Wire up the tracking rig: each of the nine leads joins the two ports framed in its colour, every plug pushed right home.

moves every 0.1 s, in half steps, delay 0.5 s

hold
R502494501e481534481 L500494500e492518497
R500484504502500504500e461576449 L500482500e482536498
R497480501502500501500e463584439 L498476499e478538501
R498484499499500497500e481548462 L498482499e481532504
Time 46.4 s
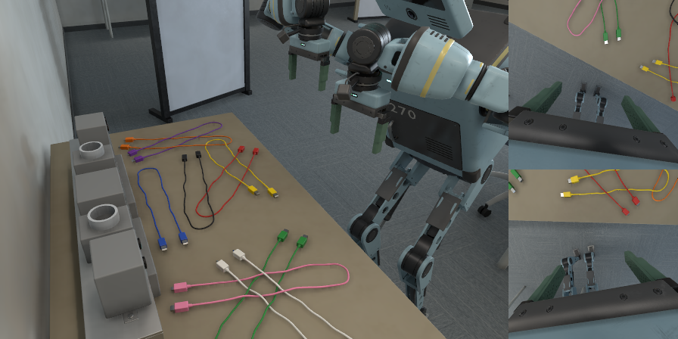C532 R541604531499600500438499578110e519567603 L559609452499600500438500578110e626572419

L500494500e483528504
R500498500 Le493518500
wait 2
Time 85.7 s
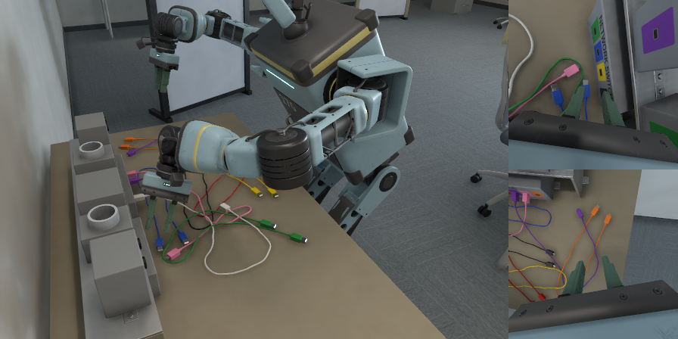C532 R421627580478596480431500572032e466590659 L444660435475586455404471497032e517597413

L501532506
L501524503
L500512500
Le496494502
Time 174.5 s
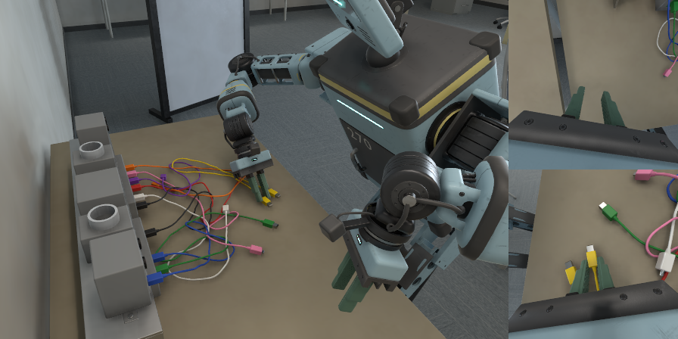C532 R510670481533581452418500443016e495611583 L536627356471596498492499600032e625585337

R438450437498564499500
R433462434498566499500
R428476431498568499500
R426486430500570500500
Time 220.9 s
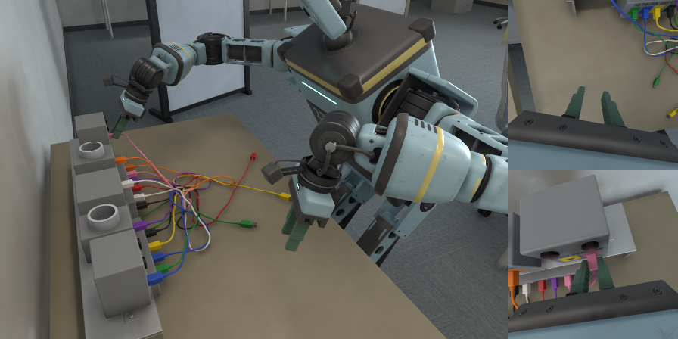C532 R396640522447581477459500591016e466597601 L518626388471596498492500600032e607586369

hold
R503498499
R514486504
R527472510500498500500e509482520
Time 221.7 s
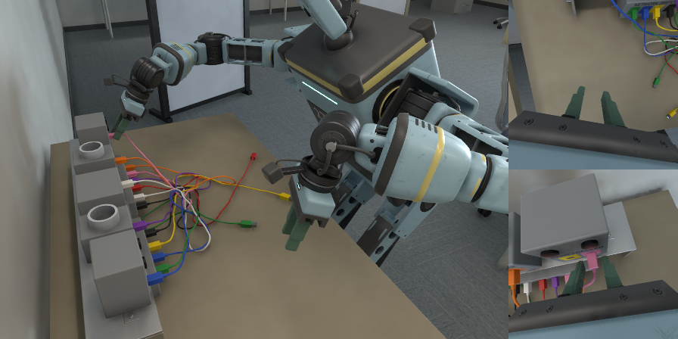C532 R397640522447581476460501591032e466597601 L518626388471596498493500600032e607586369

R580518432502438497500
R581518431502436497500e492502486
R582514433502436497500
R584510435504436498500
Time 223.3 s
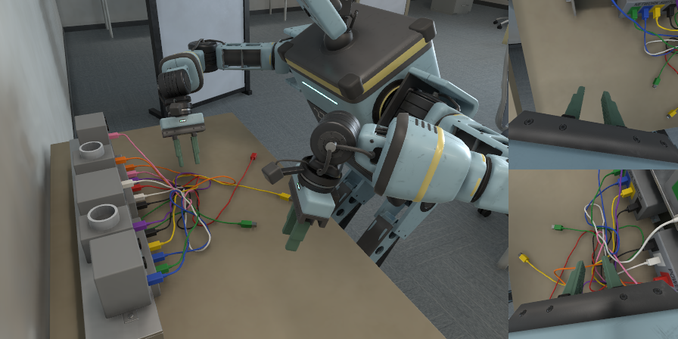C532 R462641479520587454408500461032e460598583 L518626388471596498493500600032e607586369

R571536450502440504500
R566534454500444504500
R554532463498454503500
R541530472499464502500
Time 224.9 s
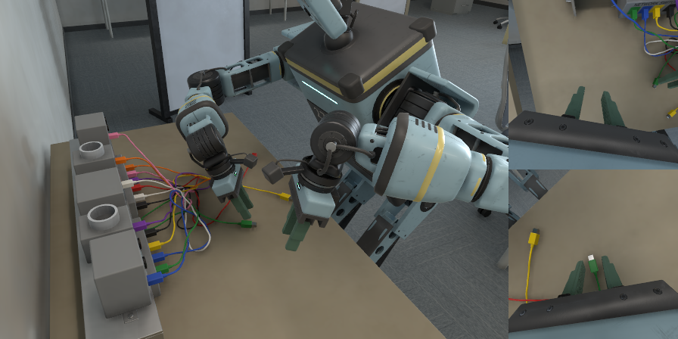C532 R499660453544590496490500400032e467608532 L518626388471596498493500600032e607586369

R499514502
R500506500500500500500
hold
R500502500
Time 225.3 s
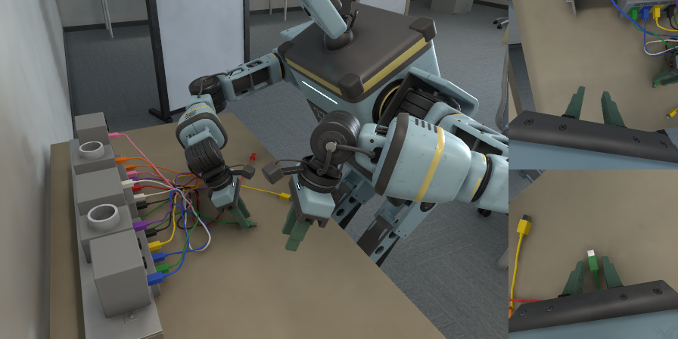C532 R498669455544590498496500400032e468613533 L518626388471596498493500600032e607586369

R500484500
R497464498500504500500
R489448495500518500500e487468513
R480446494500532500500
R468456494500546500500
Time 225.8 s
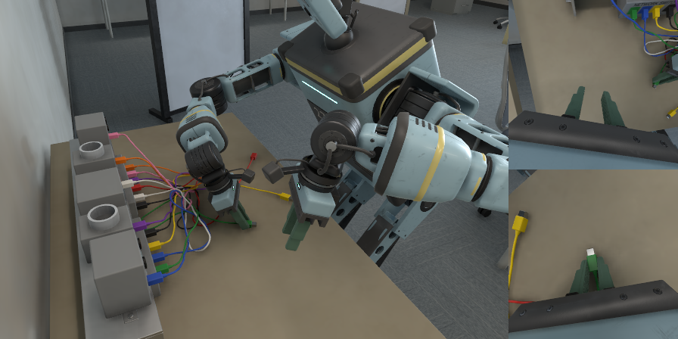C532 R497671455544590499496500400016e468615532 L518626388471596498493500600032e607586369

R458470492500558500500
R454476490499564497500e482484543
R454476490499564497500e484482540
R453478492500564500500e487478536
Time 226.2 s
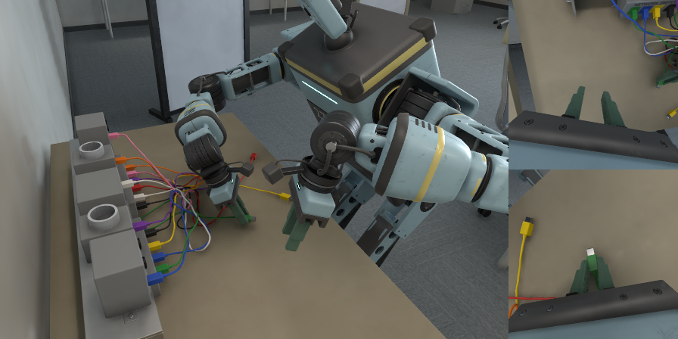C532 R497666455543590497493500400016e467611534 L518626388471596498493500600032e607586369

R453478492500564500500
R452478493500564500500
R452478493500564500500
R452476493500564500500
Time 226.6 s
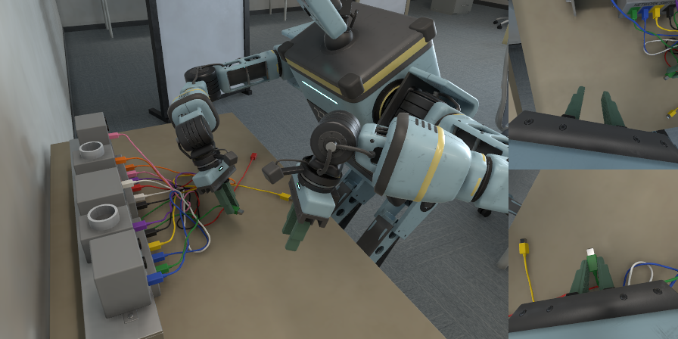C532 R488657453538590479452500412016e463607542 L518626388471596498493500600032e607586369

R451476495501564498500e495468511
R453478496501564498500
R450478497500564500500
R450478497500564500500
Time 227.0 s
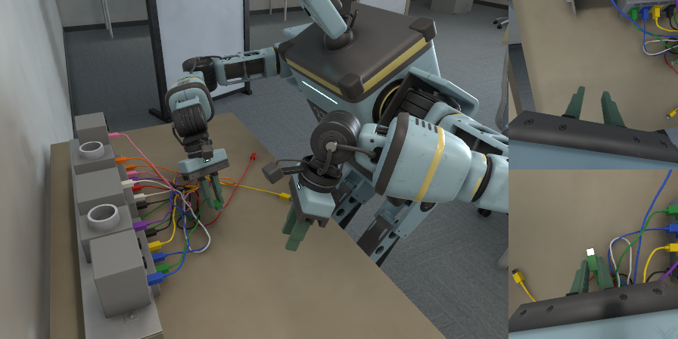C532 R480653451527590465420500440016e461602549 L518626388471596498493500600032e607586369

R451478500500564500500
R452478501500566500500e504470486
R452478501500566500500e507466478
R452478501501564498500
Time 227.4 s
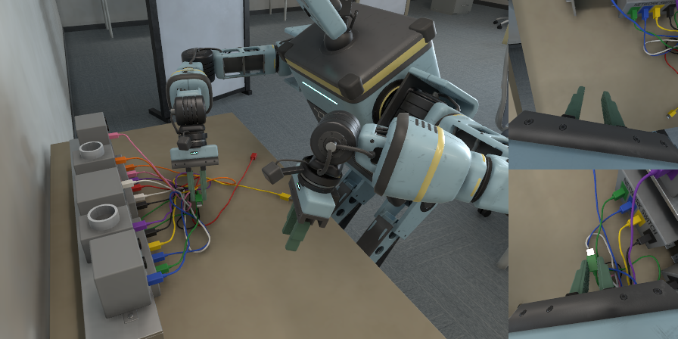C532 R468647450505590456401500489016e460596551 L518626388471596498493500600032e607586369

R454478502501564498500
R454478502500564500500
R454480502502562501500
R457494501502550501500
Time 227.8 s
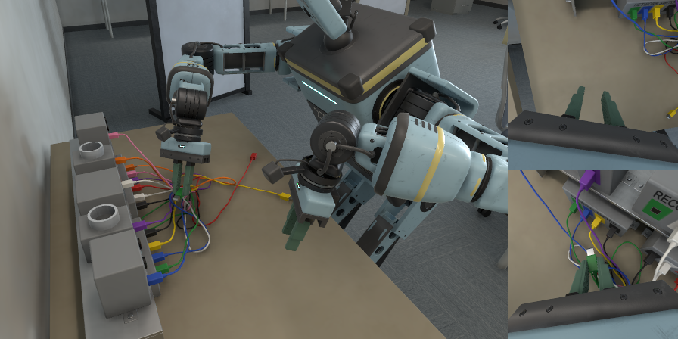C532 R457642450483589458407500537016e460591550 L518626388471596498493500600032e607586369

R459510498500538500500 L500500500
R468520494500520500500
R481522493500506500500e505506489
R487514494
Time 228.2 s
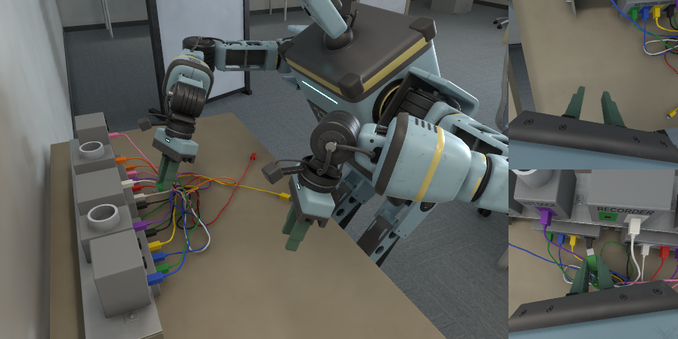C532 R448638450468590469431500572016e462586543 L518626388471596498493500600032e607586369

R489504495
hold
hold
hold
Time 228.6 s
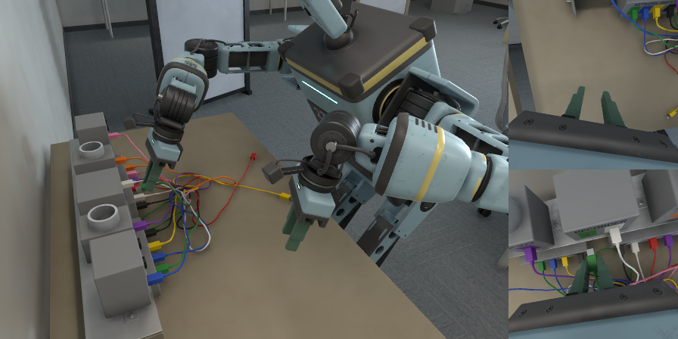C532 R438638449459590482459500591016e464587536 L518626388471596498493500600032e607586369

R495500497499500502500
R490500494501500503500
R488500493501500503500
R485500493
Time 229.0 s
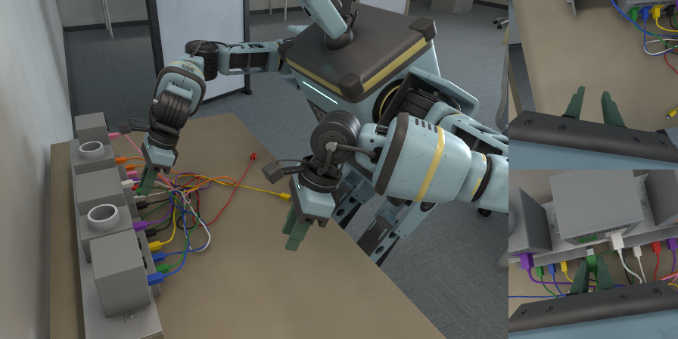C532 R436640449459589482460500592016e465588535 L518626388471596498493500600032e607586369

R484500495
R484500495
R485500493
R484498492
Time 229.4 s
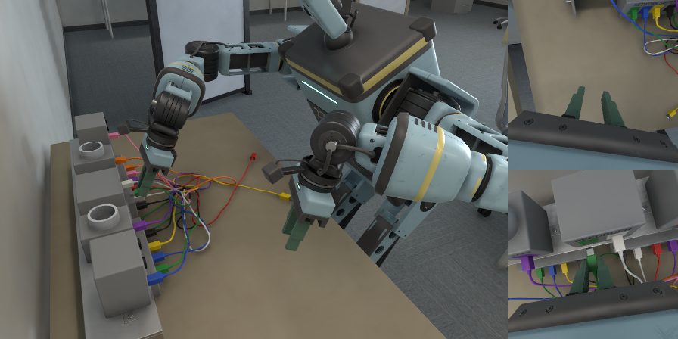C532 R435640448458589482459500591016e465588534 L518626388471596498493500600032e607586369

R482498491
R479498492
R473500490
R470500488
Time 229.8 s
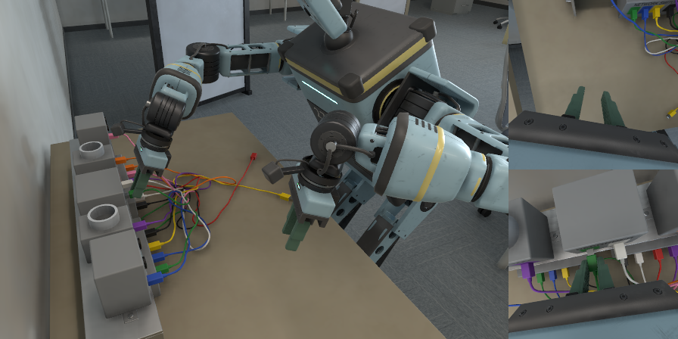C532 R431640446458589482460499591016e466588533 L518626388471596498493500600032e607586369

R470500488
R471500489
R483500494
R494498498
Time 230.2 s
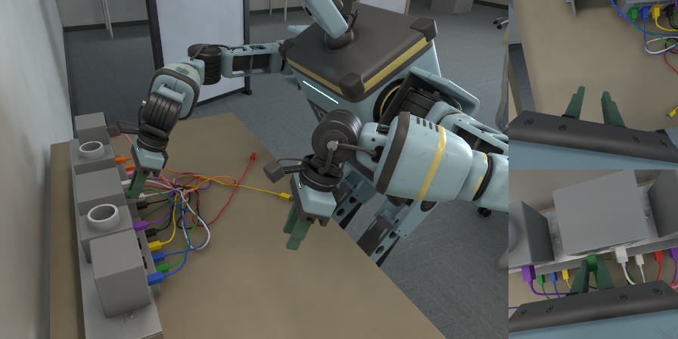C532 R430640446459590483460499591016e467589531 L519626389471596498493500600032e607586369

R496498500
hold
hold
hold
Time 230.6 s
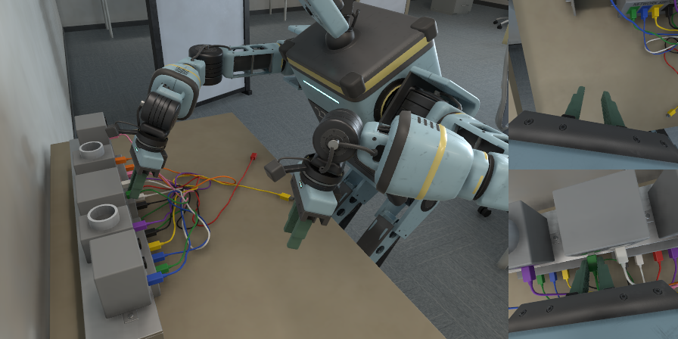C532 R430640446460590483459499591016e467589530 L519626389470596498493500600032e608586369

R485498493
R478498491
R468498487
R462500485
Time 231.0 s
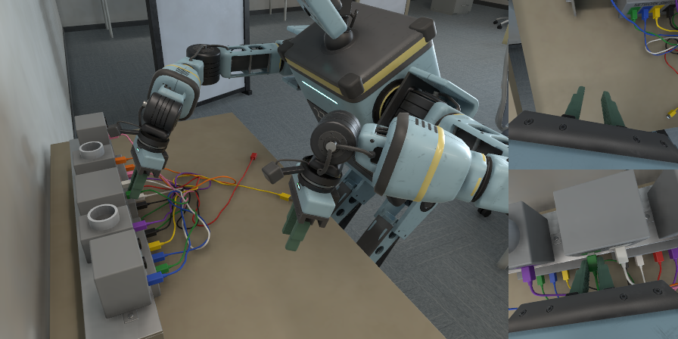C532 R430640446458589483459499591016e466589531 L518626388471596498493500600032e607586369

R462500485
R464500487
R478498493e496490507
R494498498
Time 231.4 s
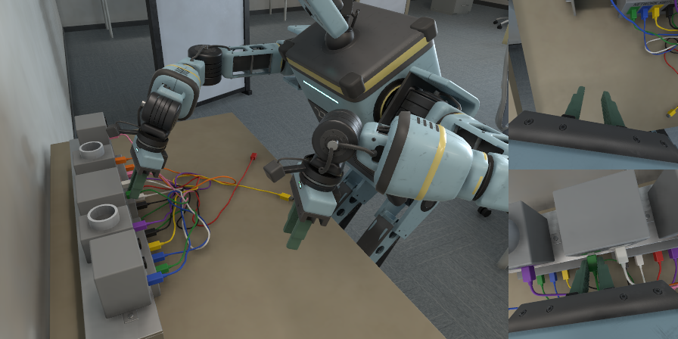C532 R430640446460590483459499591016e467590530 L519626389470596498493500600032e607586369

R497498501
hold
hold
hold
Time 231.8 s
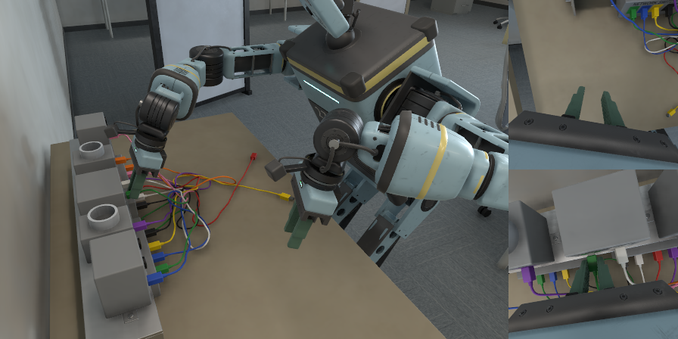C532 R430640446461590484460499591016e468590529 L519626389470595498493500600032e608586369

R506496502
R516496508
R526496512
R535494515
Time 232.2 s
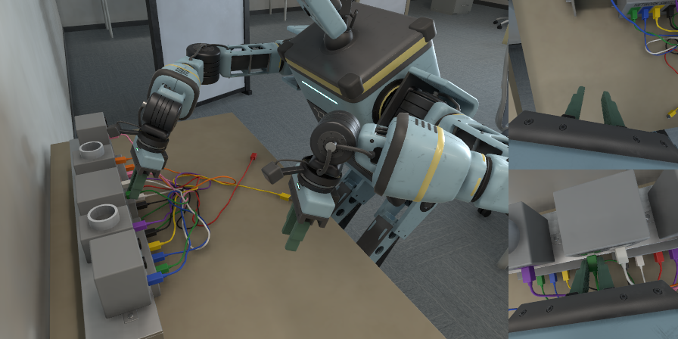C532 R430640446458589482459499591016e466589531 L518626388471596498492500600032e607586369

R534494514
R530498512499500497500
R532490513e495484516
R529476514
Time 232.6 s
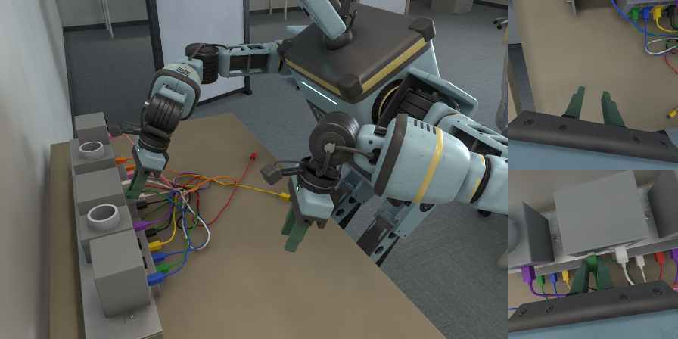C532 R431640446457588482460500591016e466589533 L518626388471596498493500600032e607586369

R505466503
R477466488
R463488484
R465510485
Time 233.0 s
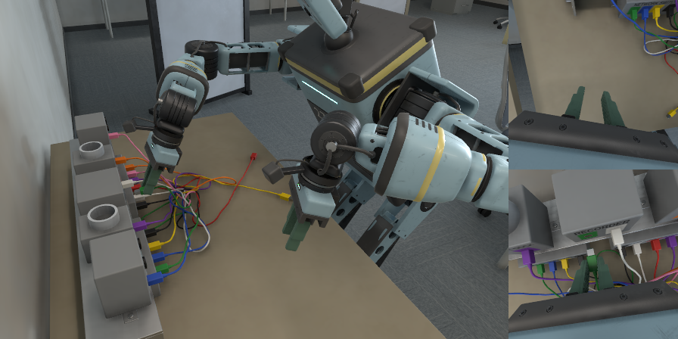C532 R439639449458589481459500591016e464588536 L518626388471596498493500600032e608586369

R479524492
R493526496
R500524500
R500520500
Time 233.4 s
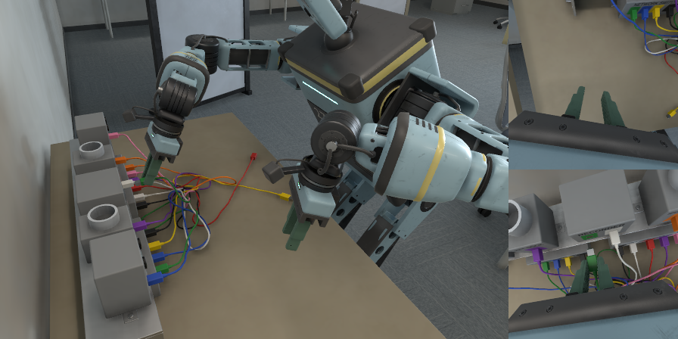C532 R438633449459589482459500591016e465584537 L518626388471596498493500600032e607586369

hold
R500504500
hold
hold
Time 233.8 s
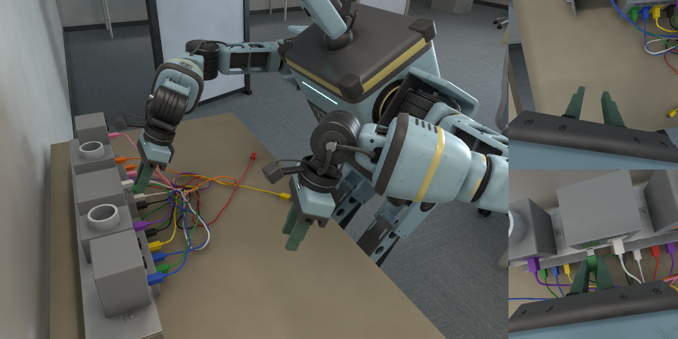C532 R434637447459589481459500591016e465587534 L518626388471596498493500600032e607586369

hold
R497500501502500501500
R493502500
R490502496
R487502494
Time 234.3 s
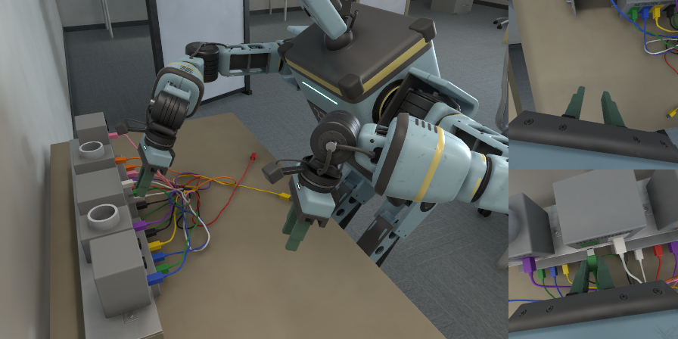C532 R434640447459589481459500591016e465588534 L518626388471596498493500600032e607586369

R485500493499500502500
R485500493
R483498494
R481498493
R478500491
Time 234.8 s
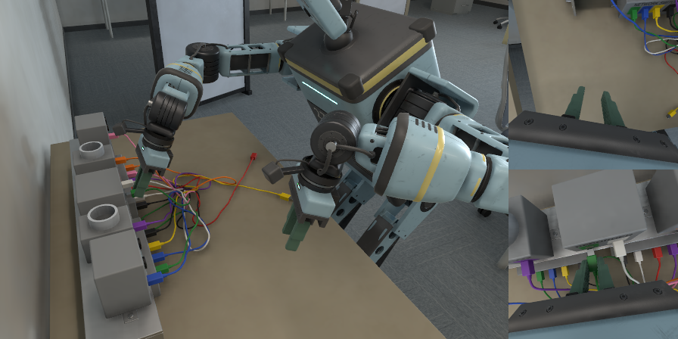C532 R432640447458589482459499591016e465589533 L518626388471596498493500600032e607586369

R473500490
R475500491
R478500493e501490498
R491500499e497490505
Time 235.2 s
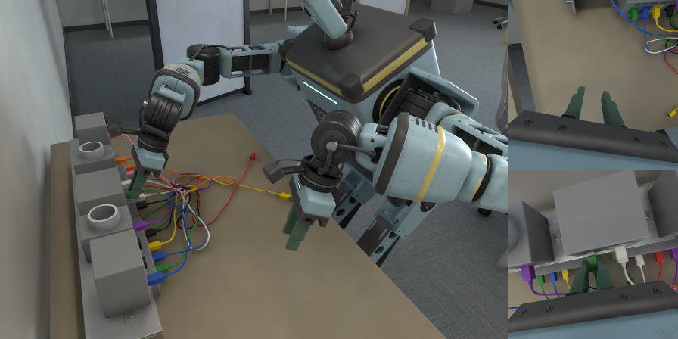C532 R430640446459589482459499591016e466589532 L519626388471596498493500600032e607586369

R501498503
R505498503
hold
R503498502
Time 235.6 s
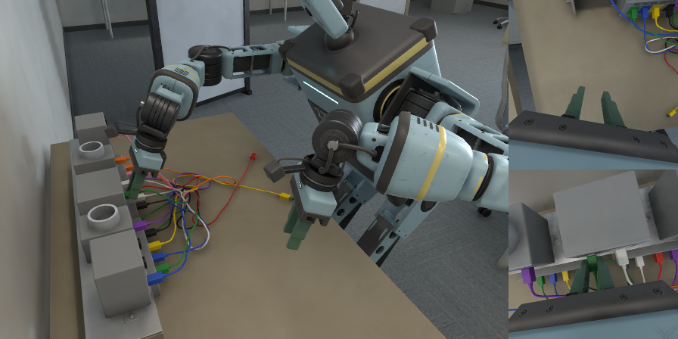C532 R430640445459590483459499591016e467590530 L519626389471596498493500600032e607586369

hold
R503498502501502498516 L500500504500502500500
L498504522500508500500
R505496503500500500500 L495508546499516502500
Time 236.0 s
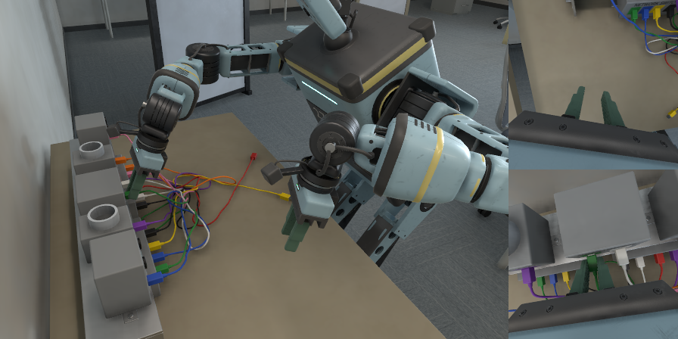C532 R429640445457589482459499591016e466588532 L518626388471596498493500600032e607586369

R515486507 L489516578501528503500
R525470516 L485522606501538503500
R533462535501498498500 L483526624501542503500
R530466557501496498500 L483526631502544504500
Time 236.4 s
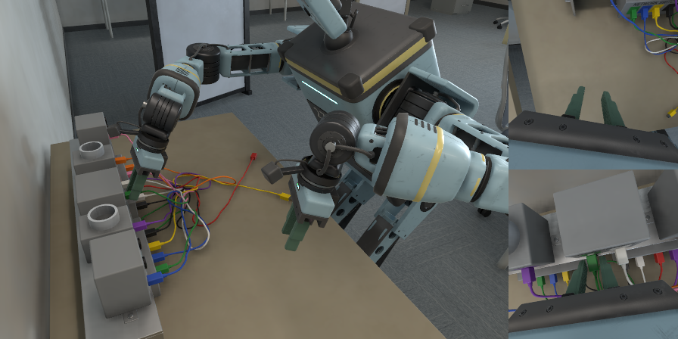C532 R430640446458589482460499591024e466589532 L518626388471596498493500600032e607586369

R520478588502492497500e474478594 L482526633502546504500e413476502
R512486616503488495500e474484621 L483526631502546504500e401472511
R508492633503488492500e481492635 L483526631502546504500e388480520
R507492635503488492500e492498637 L485526632503546502500e381486527
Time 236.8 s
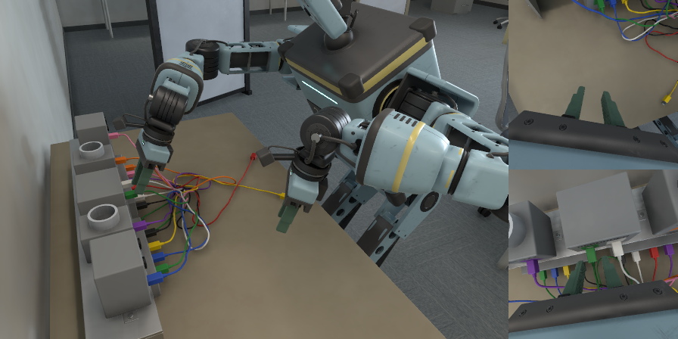C532 R434636448458589482459499591032e465586534 L516630408469595505517500599032e601584369

R508494633504486493500e506502634 L485526632503546502500e373492541
R507494635504486493500e515502634 L485526632505548503500e373496555
R507494635504488493500e526508635 L483526631505546503500
R506492636504488493500e538508628 L485526632503546502500
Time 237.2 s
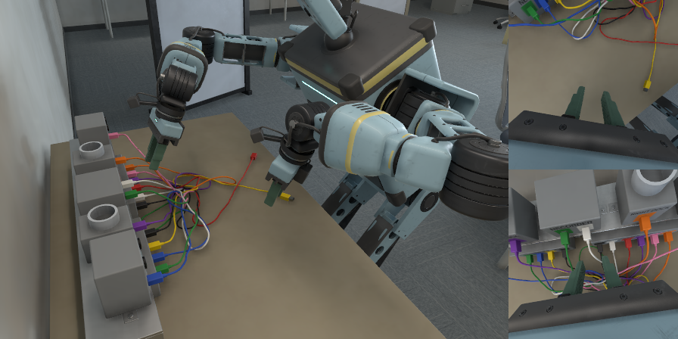C532 R438631469461590480453499588032e460582553 L512636436470594516549500587032e582579370

R507494635506486494500e549508625 L486524631502546504500
R507494635505486496500 L486524631505546503500
R507492635503488495500 L485526630506546502500
R509492628504488493500 L486526628506546502500
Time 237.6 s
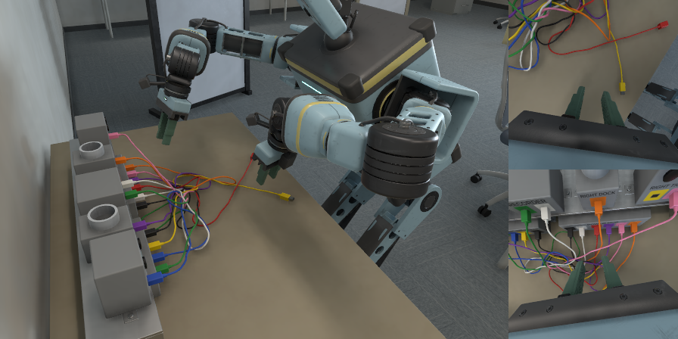C532 R440630494467592479446500584032e461582583 L509641461476593526573500568032e555577379

R508496611506490494500 L486524628503546502500e431532606
R506496591505492496500 L486524628503546502500e441530612
R504496564502494497500 L485524621504542500500e454536611
R502498539501496498500 L487522610504538500500
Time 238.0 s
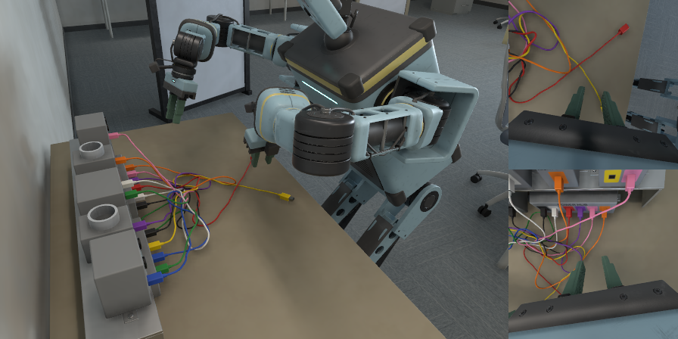C532 R442628527473594479437499578032e472584610 L506647494487592536594500535032e531580397

R500500519 L490522591504532500500
L491522567503524502500
L493524541502516501500
L497524519502508501500
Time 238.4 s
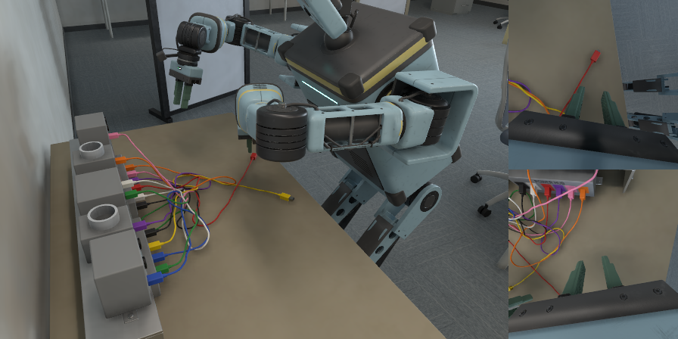C532 R444627549478595479432500573032e486588628 L503653522500591541600500501032e515588421

L500516504
L498506499
hold
hold
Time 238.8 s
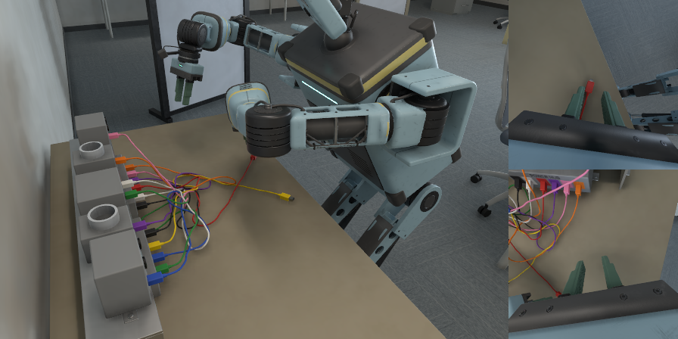C532 R444627552479595479431500572032e490589632 L501658540509590542598500479032e510596441

hold
L498518499500502500500
L496534500e500514507
L497542501500502500500
L497538501500502500500
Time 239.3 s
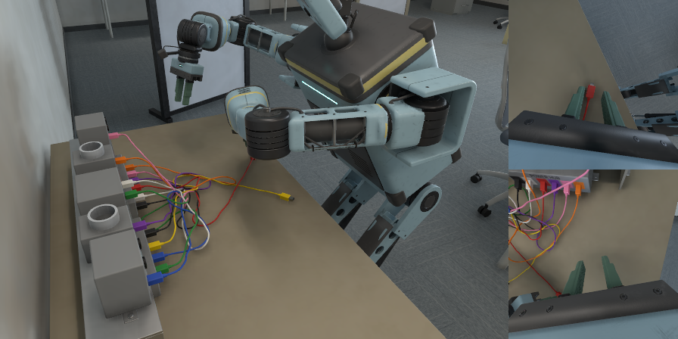C532 R444627552478595479431500572032e490589632 L501661541510590543597500477032e510599443

L500532500500502500500
L500524500500502500476
L500512500
hold
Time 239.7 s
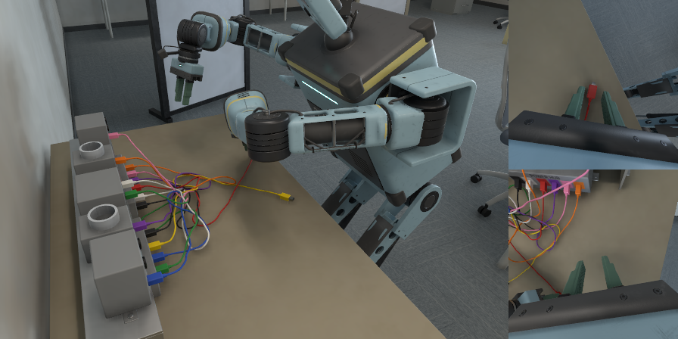C532 R444627552478595479431500572032e490589632 L500665541510590542597500476032e510601444

hold
L500496500
L498478499
L498456496500498500500
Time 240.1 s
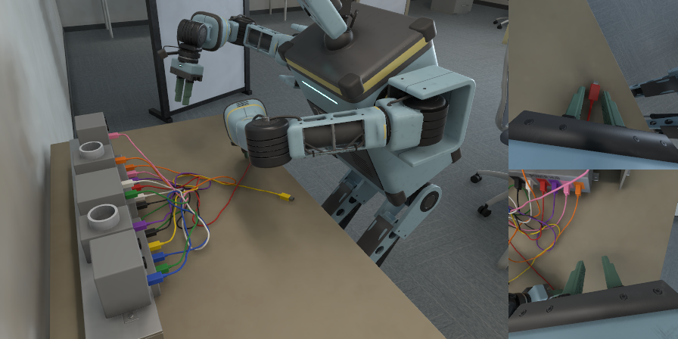C532 R444627552478595479431500572032e490589632 L500672541511590542597500475023e510605445

L495440482500490500500e499458476
L490436463498480499500e502448459
L482432434498466499500e510442431
L475430409500454500500e522436405
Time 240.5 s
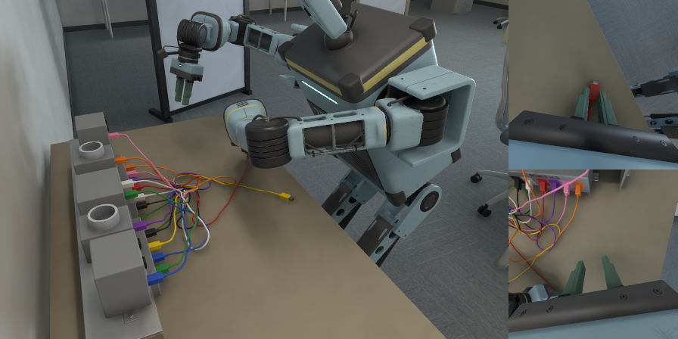C532 R444627552478595479431500572032e490589632 L500671541511590542597500475016e510605445

L470428394500448500500
L469428388501444498500
L467440383501442498500
L466454377498442499500
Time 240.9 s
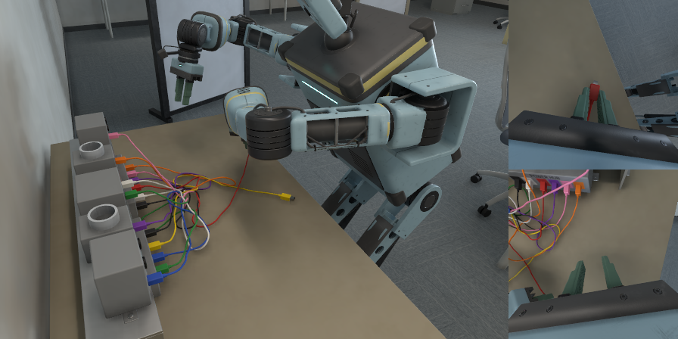C532 R444627552478595479431500572032e490589632 L498658535506590543599500486016e510597440

L465470372498444499500e563464415
L464482369500444500500e567474419
L464492366500444500500e566488428
L465498364498444499500e565498434
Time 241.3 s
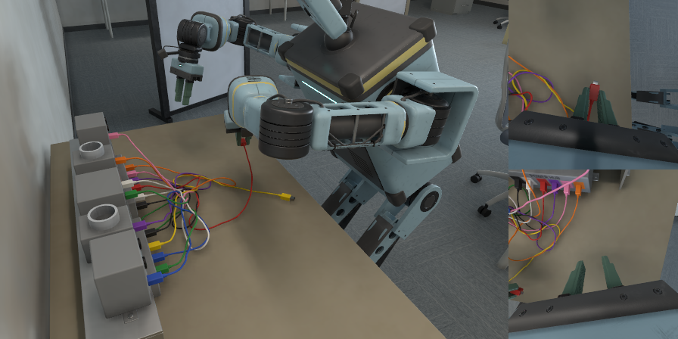C532 R444627552478595479431500572032e490589632 L493644515491590543598500520016e517584418

L466500365498446499500e564498443
L466500365499444502500e561500451
L465502364499444502500e557504458
L466500363500444500500e553502465
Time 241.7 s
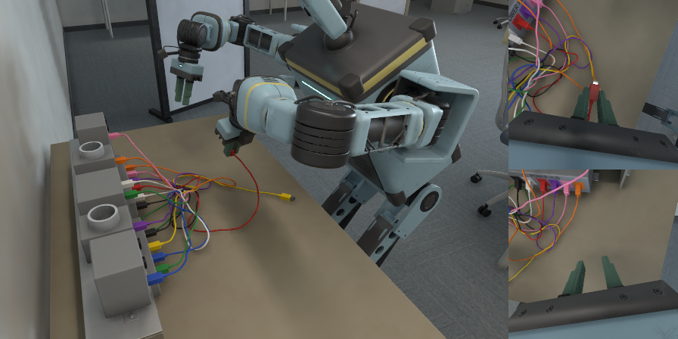C532 R444627552478595479431500572032e490589632 L485637488474590536580500559016e530577399

L469500362498446499500e546502472
L468496364497444501500e537502478
L470498363500444500500e528504485
L469496365500444500500e525502487
